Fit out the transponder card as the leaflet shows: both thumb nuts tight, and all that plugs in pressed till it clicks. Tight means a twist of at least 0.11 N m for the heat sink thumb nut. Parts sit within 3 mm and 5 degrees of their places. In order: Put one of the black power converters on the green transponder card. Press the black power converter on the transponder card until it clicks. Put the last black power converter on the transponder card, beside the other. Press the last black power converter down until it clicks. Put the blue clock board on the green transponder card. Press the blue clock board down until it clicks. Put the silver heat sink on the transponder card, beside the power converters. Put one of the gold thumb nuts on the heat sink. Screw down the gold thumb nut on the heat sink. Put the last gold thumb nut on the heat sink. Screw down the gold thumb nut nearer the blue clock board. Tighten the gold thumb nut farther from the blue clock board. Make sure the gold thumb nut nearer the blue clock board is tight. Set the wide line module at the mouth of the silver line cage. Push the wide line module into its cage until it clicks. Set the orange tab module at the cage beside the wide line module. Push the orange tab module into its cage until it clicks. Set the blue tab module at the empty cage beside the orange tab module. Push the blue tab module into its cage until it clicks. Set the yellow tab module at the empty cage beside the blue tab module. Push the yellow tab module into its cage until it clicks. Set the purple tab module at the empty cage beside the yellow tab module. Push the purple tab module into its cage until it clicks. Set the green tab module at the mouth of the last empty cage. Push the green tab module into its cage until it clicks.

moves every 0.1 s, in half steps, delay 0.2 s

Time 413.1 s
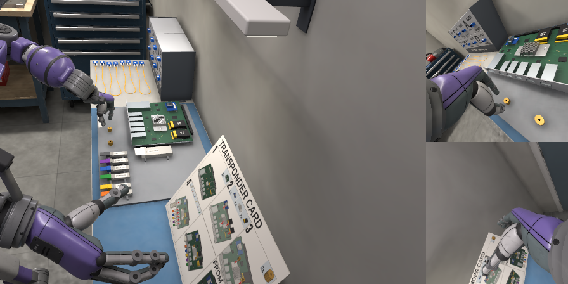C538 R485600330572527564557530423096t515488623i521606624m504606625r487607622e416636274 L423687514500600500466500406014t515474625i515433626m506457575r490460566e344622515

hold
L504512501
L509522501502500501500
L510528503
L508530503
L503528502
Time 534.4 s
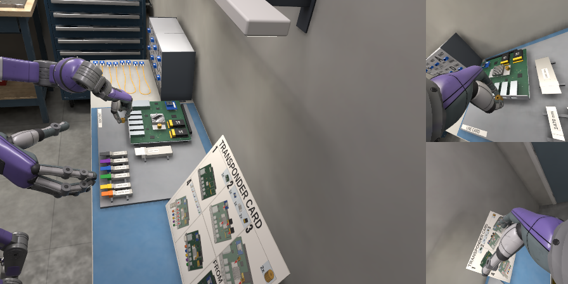C538 R451600366572527564557530424096t515488623i521606624m504606625r487607622e383636311 L442679510499600500432499427002t516465624i516440625m507456565r490458557e368655534

L564502580501486498500m500499499r500499499
L562502578501488498500
L554506573501490498500
L548512564501490498500
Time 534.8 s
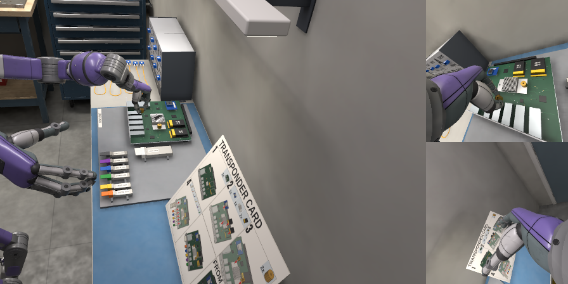C538 R451600366572527564557530424096t515488623i521606624m504606625r487607622e383636311 L456679528499600499440499420002t516465624i516440625m507455563r490457556e373652532

L539520549501490498500
L527528531501492498500
L514532518
L507526507
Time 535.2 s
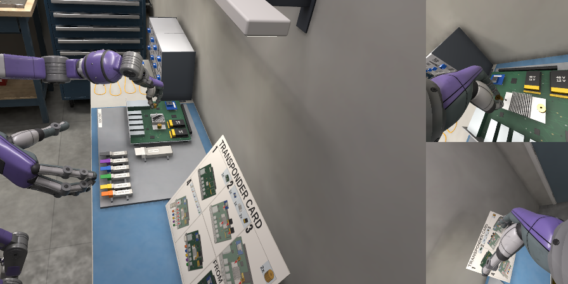C538 R451600366572527564557530424096t515488623i521606624m504606625r487607622e383636311 L465682538499600499445498416002t516465624i516440625m507455563r490457555e378650529

L500516503e496502502
L500508500501500498500e497498505
hold
hold
